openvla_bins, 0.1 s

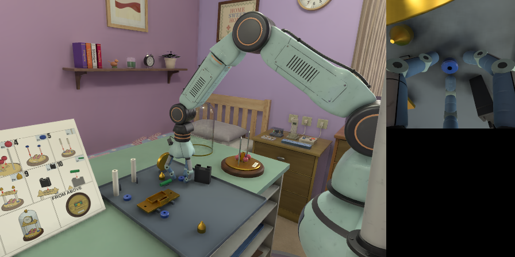R -45 185 913, -3 96 28, 99 0 11, 42, tips 0 -28 147, 25 15 147, -25 15 146. Base. Camera 1298, 3 -96 -27

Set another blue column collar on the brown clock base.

128 128 128 128 128 128 64 128 133 128 124 125 128 131 126 128 128 128 128
